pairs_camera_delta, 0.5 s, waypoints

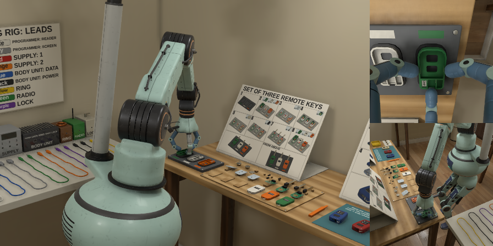R 5 115 2149, -1 95 30, -22 -30 93, 39, tips 0 -28 133, 25 15 133, -23 13 132. Base. Camera 770, 2 -95 -30

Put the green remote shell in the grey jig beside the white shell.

position x=+2 y=+8 z=+2 grip=-15 thumb thumb_x=+0 thumb_y=+2 thumb_z=-1 index index_x=-3 index_y=-4 index_z=-2 middle middle_x=+1 middle_y=-1 middle_z=-1 | base forward=+0 left=+0 turn_left=+0.0
